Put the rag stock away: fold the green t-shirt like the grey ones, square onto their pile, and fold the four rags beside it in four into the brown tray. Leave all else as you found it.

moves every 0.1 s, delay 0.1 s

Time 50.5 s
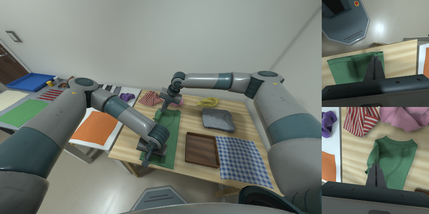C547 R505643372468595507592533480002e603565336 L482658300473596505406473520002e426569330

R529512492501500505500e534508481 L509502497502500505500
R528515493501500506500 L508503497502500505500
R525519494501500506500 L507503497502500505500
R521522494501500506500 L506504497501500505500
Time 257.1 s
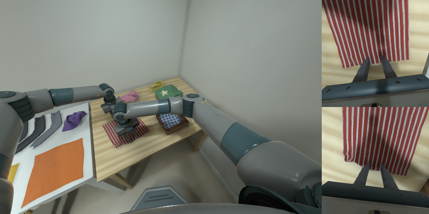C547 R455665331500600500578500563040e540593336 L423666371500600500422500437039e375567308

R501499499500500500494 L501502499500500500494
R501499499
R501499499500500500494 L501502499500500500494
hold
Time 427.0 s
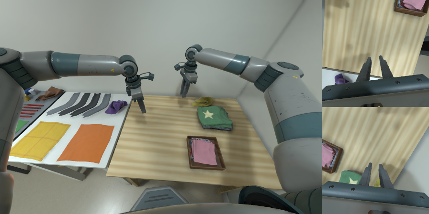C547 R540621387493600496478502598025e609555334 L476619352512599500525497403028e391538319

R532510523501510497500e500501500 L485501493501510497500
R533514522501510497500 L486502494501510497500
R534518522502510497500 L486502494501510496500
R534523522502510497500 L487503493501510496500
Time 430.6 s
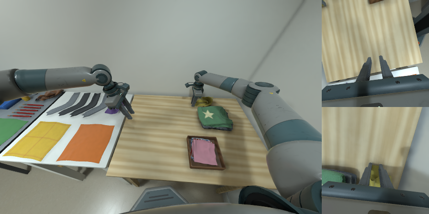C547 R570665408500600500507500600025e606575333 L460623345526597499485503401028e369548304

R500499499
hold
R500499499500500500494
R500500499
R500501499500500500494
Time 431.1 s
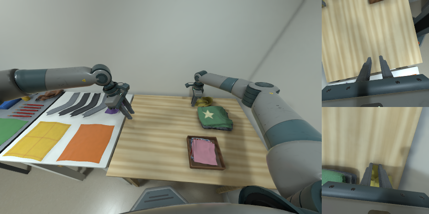C547 R570665408501600500507500600019e606575333 L460623345526597499485503401028e369548304

hold
R500501498500500500495
L500499499
R500501498500500500497
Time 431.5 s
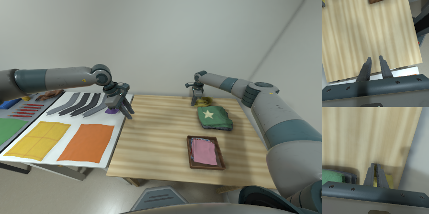C547 R570665408501600500507500600009e605576333 L460623345526597499485503401028e369548304

hold
R500501499500500500497
hold
hold
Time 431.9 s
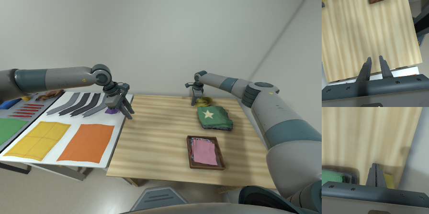C547 R570665408501600500507500600001e606576333 L460623345526597499485503401028e369548304

hold
R500501498500500501497
hold
hold
R500501498500499500504
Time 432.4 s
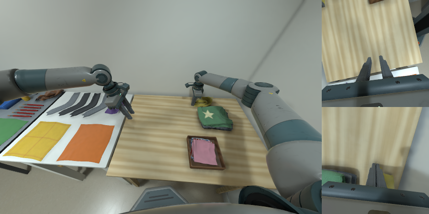C547 R570665408500600500507500600001e606576333 L460623345526597499485503401028e369548304

hold
hold
R500501499500500500500
hold
hold
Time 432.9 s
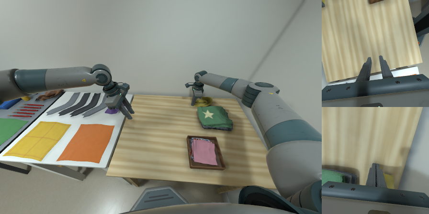C547 R570665408500600500507500600001e606576333 L460623345526597499485503401028e369548304

hold
hold
R500502498
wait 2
R500497499
R499495499
R498489500
R497482500
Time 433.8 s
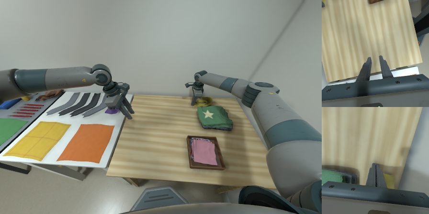C547 R570665408500600500507500600001e606575333 L460623345526597498485503401028e369548304

R495473501
R494468501
R492464501
R491461501
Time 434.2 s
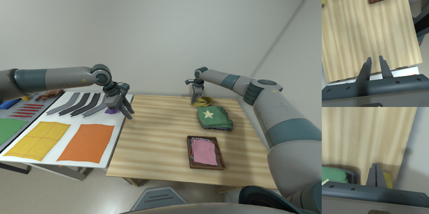C547 R568657408500600500507500600001e606572333 L460623345526597499485503401028e369548304

R489460501
R487460500e493481505
R485461499e490480508
R483461499e490480506
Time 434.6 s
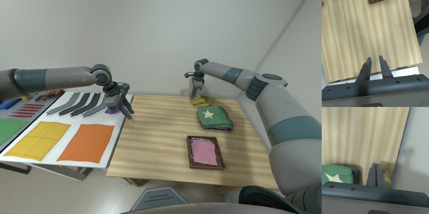C547 R565645409500600500507500600001e606566334 L460623345526597498485503401028e369548304

R481462498e488483506
R480462498e486484507
R479463498e485483507
R478464498e484484507
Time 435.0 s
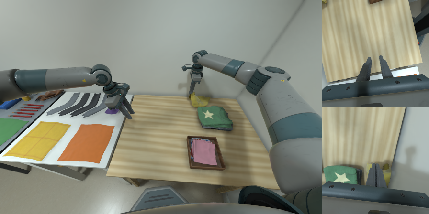C547 R559633409500600500507500600001e604560336 L460624345526597499485503401028e369548304

R477464497e483483508
R476463497e482483507
R477464496e481482507
R477464496
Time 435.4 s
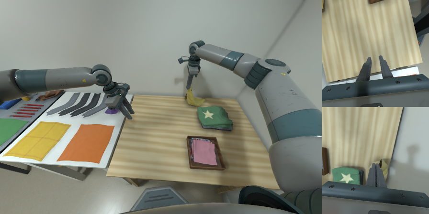C547 R551620409500600500507500600001e600553338 L460623345526597499485503401028e369548304

R479465496
R479464495
R479464492
R479464490
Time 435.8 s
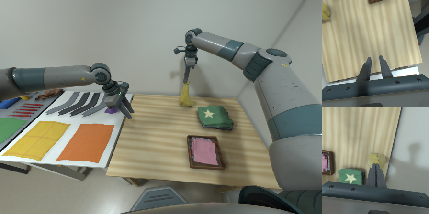C547 R544606408500600500507500600001e595545339 L460622345526597498485503401028e369547303

R479465487
R479465485
R479465483e489480501
R479466480
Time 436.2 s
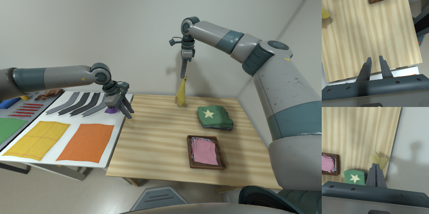C547 R536595404500600500507500600001e592540340 L460622345526597498485503401028e369547303

R480467479
R481469477
R483470477
R484471476
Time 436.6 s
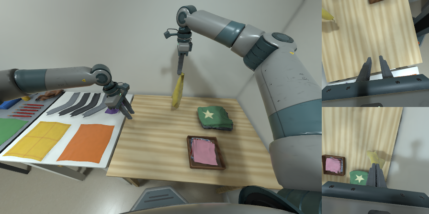C547 R529585398500600500507500600001e590534340 L460623345526597499485503401028e369548304

R485474474e496483497
R486475471e498476495
R488478469e501477494
R489480469e501482495
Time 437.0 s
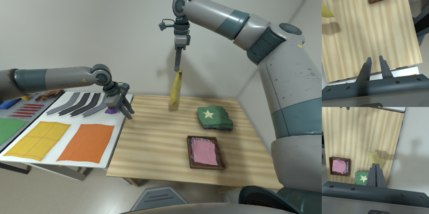C547 R524576389500600501507499600001e589528338 L460623345526597498485503401028e369548303

R492484472
R493487476
R496491482
R497494486
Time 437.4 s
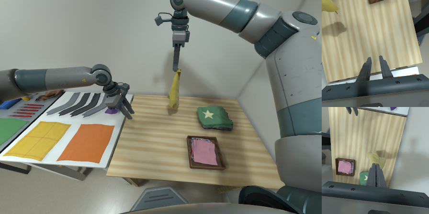C547 R520570380500600501507499600001e591523336 L460623345526597499485503401028e369548304

hold
hold
hold
hold
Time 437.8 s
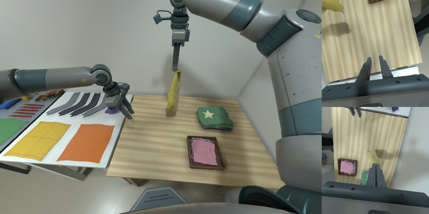C547 R520569377500600500507500600001e591522336 L460623345526597499485503401028e369548304

hold
hold
hold
hold
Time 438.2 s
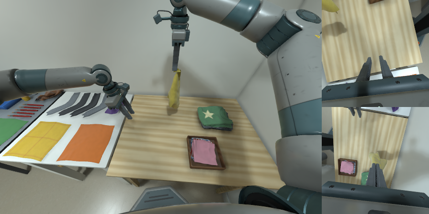C547 R520569377500600500507500600001e591522336 L460623345526597499485503401028e369548304

R501499499
hold
hold
hold
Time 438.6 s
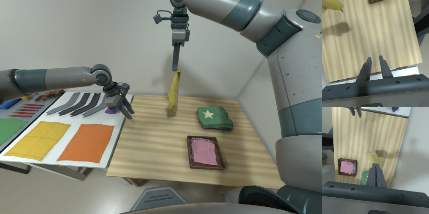C547 R520569377500600500507500600001e591522336 L460623345526597499485503401028e369548304

hold
hold
hold
hold
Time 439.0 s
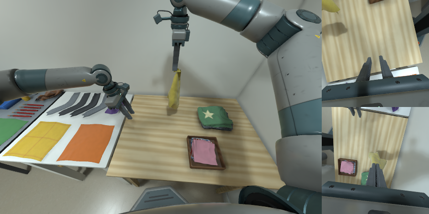C547 R520569377500600500507500600001e591522336 L460623345526597499485503401028e369548304

hold
hold
hold
hold
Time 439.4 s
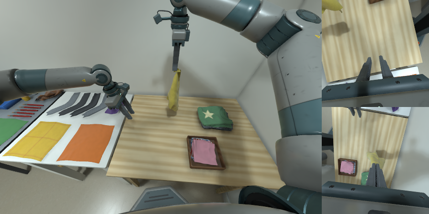C547 R520569377500600500507500600001e591522336 L460623345526597499485503401028e369548304

hold
hold
hold
hold
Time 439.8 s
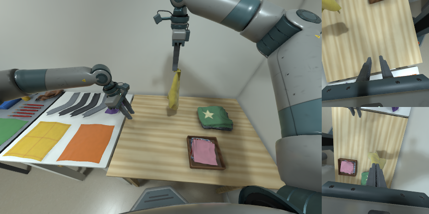C547 R520569377500600500507500600001e591522336 L460623345526597499485503401028e369548304

hold
hold
hold
hold
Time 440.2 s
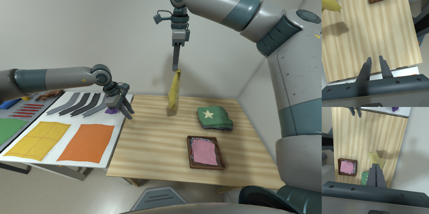C547 R520569377500600500507500600001e591522336 L460623345526597499485503401028e369548304

hold
L500499499500500500516
L501498501499500499500
L503498503499500497500
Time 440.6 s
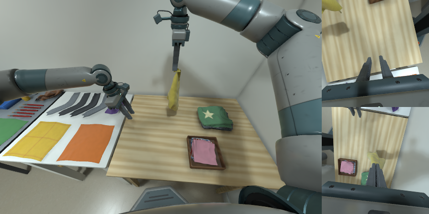C547 R520569377500600500507500600001e591522336 L460623345526597498485503401040e369548304

L505497506499501494500
L507496509498502492500
L510494513497503488500
L513493517497503486500
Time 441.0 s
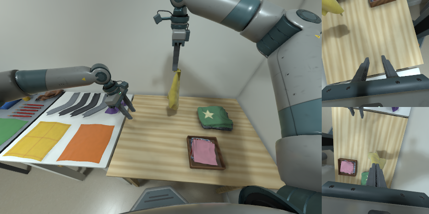C547 R520569377500600500507500600001e591522336 L461622347531595497484502401044e368550303

L516492520497503483500
L517491521496504482500
L518491523496504481500
L519490523496504481500
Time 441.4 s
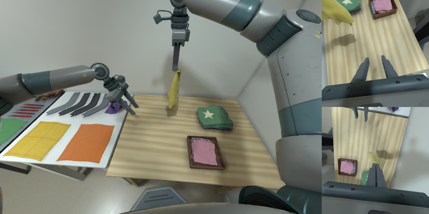C547 R520569377500600500507500600001e591522336 L466620353547588491480501402044e369556304

L520491523496504482500
L521491523495504482500
L521491524495503482500
L522491525495503481500
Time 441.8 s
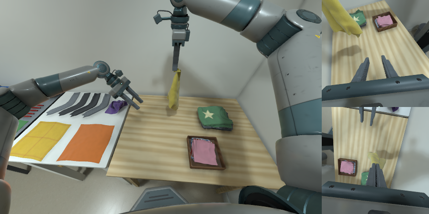C547 R520569377500600500507500600001e591522336 L472617361564575483475500403044e374564307

L523490527495503481500
L524489529494504480500
L525489532494504480500
L525489532494504480500
